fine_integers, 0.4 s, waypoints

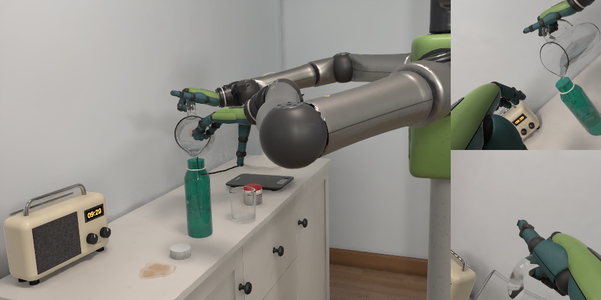R 746 -28 318, 45 57 -68, 71 23 66, 0, tips 65 96 79, 22 39 61, 5 43 55, -12 42 52, -29 44 60. L 522 153 276, 44 -11 -89, -86 22 -46, 96, tips 15 12 123, 21 -106 124, 4 -106 125, -13 -107 122, -28 -104 102. Camera 18 1201 499, 42 -89 -19, -91 -42 -5
74562,-2765,31753,14590,23859,12003,0,6473,9599,7921,2176,3880,6055,525,4316,5466,-1223,4171,5197,-2857,4440,6011,52178,15250,27589,-17126,22157,-5371,9600,1502,1204,12307,2111,-10571,12422,399,-10625,12529,-1255,-10687,12156,-2816,-10439,10221

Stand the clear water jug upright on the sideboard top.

74419,-2817,31999,14518,23966,11566,0,6459,9581,7960,2216,4086,5761,520,4580,5282,-1240,4454,4931,-2909,4600,5919,52111,15252,27625,-17120,22153,-5377,9600,1501,1194,12310,2112,-10562,12425,399,-10616,12531,-1257,-10692,12153,-2817,-10434,10224
